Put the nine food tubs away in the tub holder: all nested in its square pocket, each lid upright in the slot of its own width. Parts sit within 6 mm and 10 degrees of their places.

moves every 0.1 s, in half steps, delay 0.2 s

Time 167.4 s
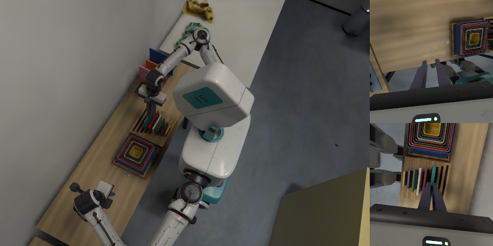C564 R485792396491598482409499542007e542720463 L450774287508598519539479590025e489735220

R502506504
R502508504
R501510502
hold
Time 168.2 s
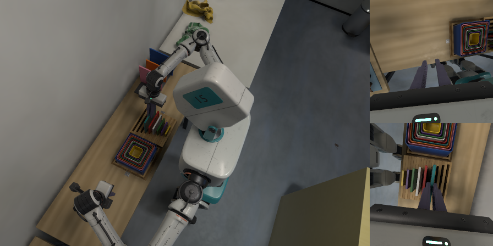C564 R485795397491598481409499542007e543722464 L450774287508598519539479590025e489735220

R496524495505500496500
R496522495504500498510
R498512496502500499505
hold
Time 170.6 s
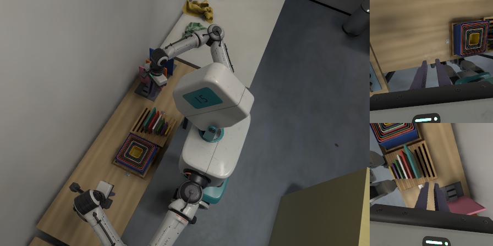C564 R486782425484598490445500584016e561718470 L450774287508598519539479590025e489736220

R504502566502534499500
R503502565501534502500
R505504564501534502500
R505504564500534500500e523502503
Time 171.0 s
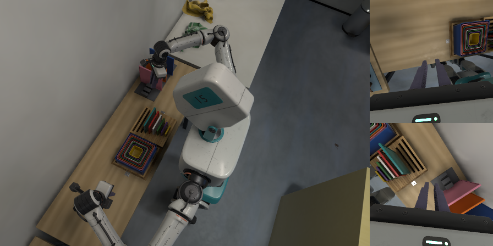C564 R486782440482598495469499595016e568721472 L450774287508598519539479590025e489736220

R503502565500534500500
R503500565501536502500
R506502566500536500500
R506504566500534500500
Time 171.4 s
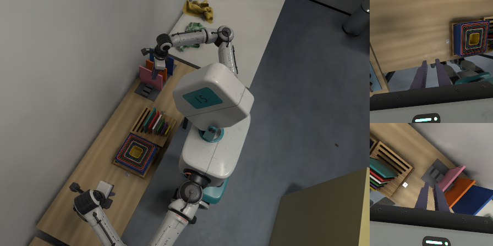C564 R487783454480598499496500600016e573722473 L450774287508598519539479590025e489736220

R505504564501534502500
R506504566503534501500
R505504564502534499500
R503508556500530500500e504498500
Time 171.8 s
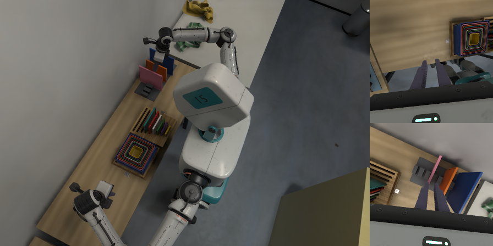C564 R488784469480598505523500597016e576724473 L450774287508598519539479590025e489736220

R504510547501524502500e506496499
R502510534501518502500
R501512522500512500500
R501508511
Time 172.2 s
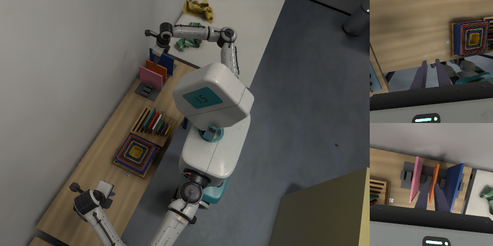C564 R489786480481598508541500591016e577724473 L451774287508598519539479590025e489736220

hold
hold
hold
R500510500
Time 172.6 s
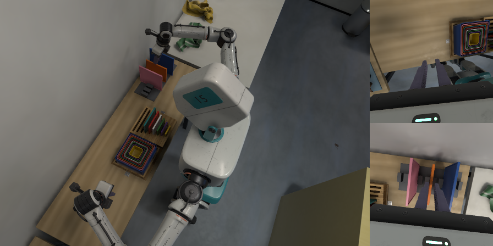C564 R489787481481598509543500590016e577724473 L450774287508598519539479590025e489736220

R500522500
R500532500500502500500
R499536498
R499532498
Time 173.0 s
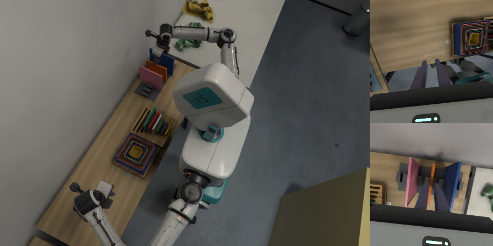C564 R489791481481598509544500590016e577726473 L450774287508598519539479590025e489736220

R500524500500500500484
R500514500
R502506499
R502502499
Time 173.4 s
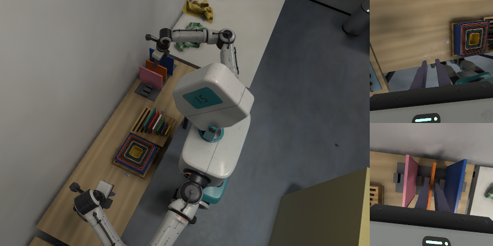C564 R489797481482598509544500590013e577727473 L450774287508598519539479590025e489736220

hold
R500502500
hold
hold
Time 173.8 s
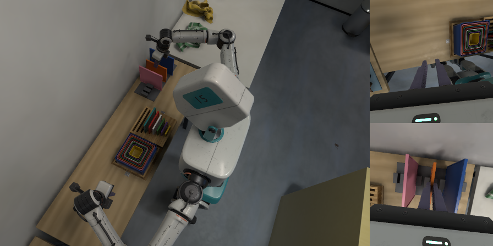C564 R489797481481598509544500590007e577727474 L450774287508598519539479590025e489736220

R500488500
R500470500
R500444500
R500424500
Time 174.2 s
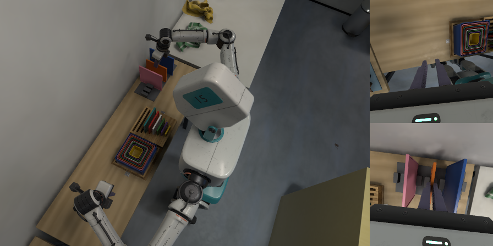C564 R489794481482598509544500590007e577727473 L450774287508598519539479590025e489736220

R498408501e498470495
R500400500e490466493
R499394498e485464491
R498396495502496499500e484462490
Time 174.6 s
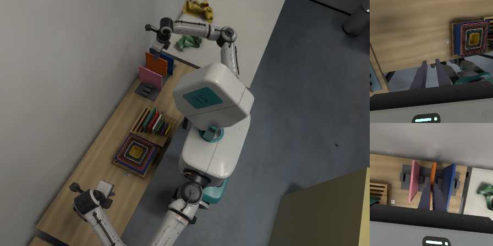C564 R489774481481598509544500590007e576721472 L450774287508598519539479590025e489736220

R496410482502488499500
R495428465500480500500
R493456451500474500500
R492480440500468500500
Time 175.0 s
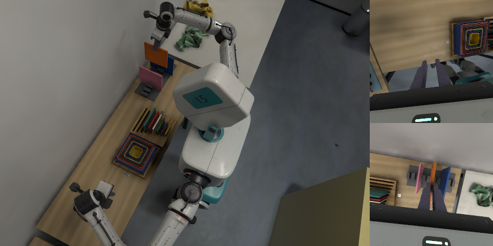C564 R489754477481598508536500593007e572714470 L450774287508598519539479590025e489736220

R491500436498464501500
R490512434498464501500
R492518433498464501500e497500499
R492518433498462501500e497498499
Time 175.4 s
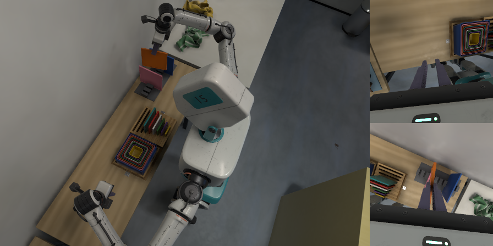C564 R487753463479598502511500599007e571713470 L450774287508598519539479590025e489736220

R492518435498462501500
R492520435500464500500
R492520433500464500500
R492518433498464501500
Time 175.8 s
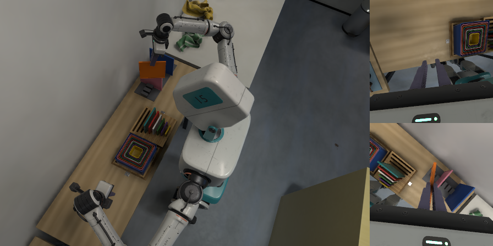C564 R485757448479598496482500598007e568713470 L450774287508598519539479590025e489736220

R492518435498464501500
R492518435499464503500e480494494
R492518435498464501500
R492518435498464501500
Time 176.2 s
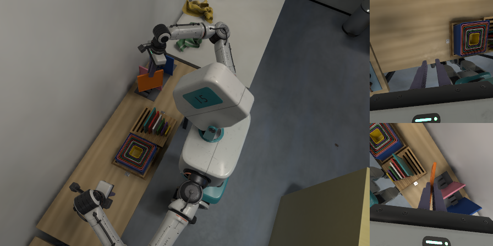C564 R483761433480598490455500589007e564713469 L450774287508598519539479590025e489736220

R492520435500464500500
R494518434500464500500
R494520434498464501500
R494524434499464503500
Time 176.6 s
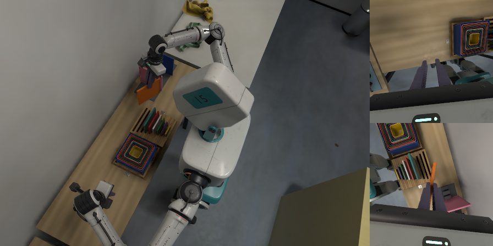C564 R482766419484598485432500573007e556713467 L450774287508598519539479590025e489736220

R493534437498464501500e461504487
R494544439498464501500e460506485
R495556450498472501500
R497564464500480500500
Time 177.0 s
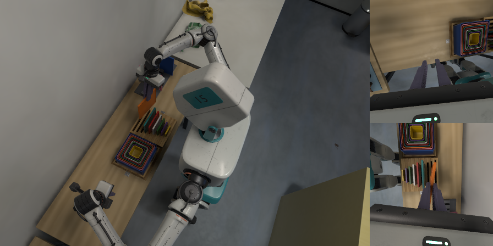C564 R481773404489597480414500551007e547714464 L450774287508598519539479590025e489736220

R498552481501488502500
R499538494
R501524497
R500514500
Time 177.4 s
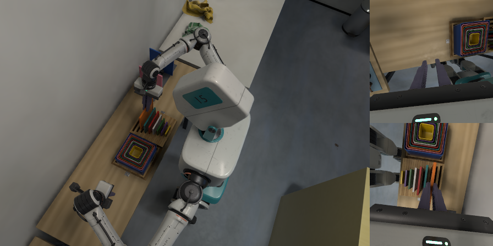C564 R480785399490597479409499542007e543719463 L450774287508598519539479590025e489736220

hold
hold
hold
R499506498
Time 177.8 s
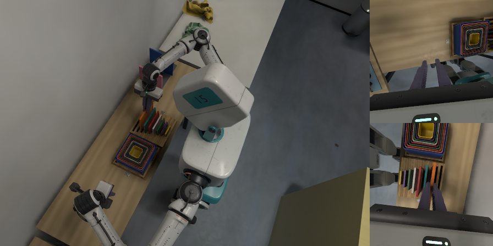C564 R480787399490597479409500542007e543720463 L450774287508598519539479590025e489736220

R498512496
R500514496
R501512497
R501510502
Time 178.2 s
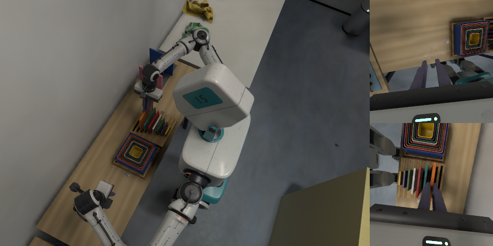C564 R480789398490597479409499542007e542721463 L450774287508598519539479590025e489736220

R502508504
R502508504
R500508500
hold
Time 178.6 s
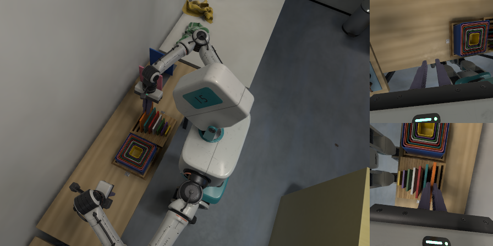C564 R480791399490597479409500542007e542722464 L450774287508598519539479590025e489736220

hold
hold
R499510498501500497500
R497520497e489500494
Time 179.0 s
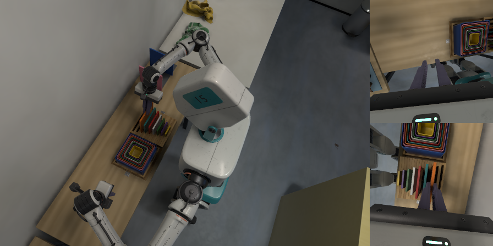C564 R480792399490597479409500542007e542722464 L450774287508598519539479590025e489736220

R497524497503500497500
R497522497504500498510
R499514498502500499505
hold
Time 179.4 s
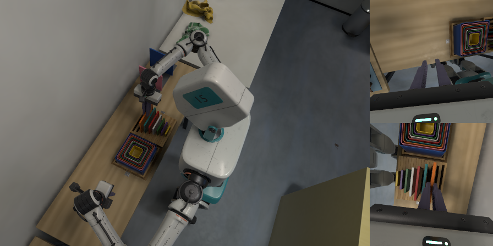C564 R479796398492598481409501542007e539723462 L450774287508598519539479590025e489735220

hold
R498498501
hold
R500498500
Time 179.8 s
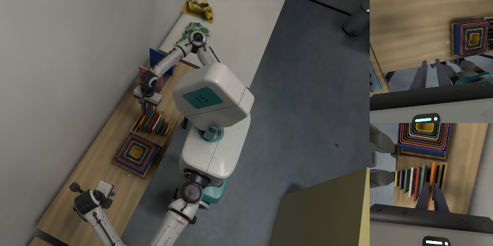C564 R479797398492598481409501542012e539723462 L450774287508598519539479590025e489735220

hold
hold
hold
hold
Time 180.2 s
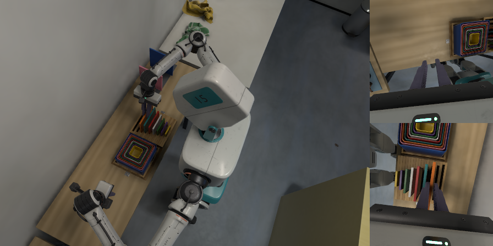C564 R479797398492598481409501542012e539723462 L450774287508598519539479590025e489735220

hold
R500486500
R500472500
R501460502
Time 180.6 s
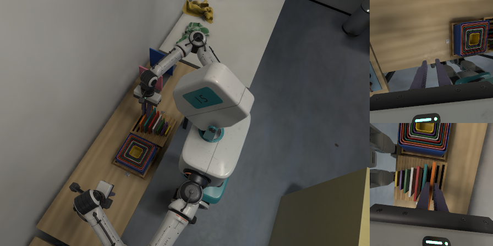C564 R479795398492598481409501542012e539723462 L450774287508598519539479590025e489735220

R500458504500504500500
R500468515500510500500
R501484526500518500500
R501494537500524500500
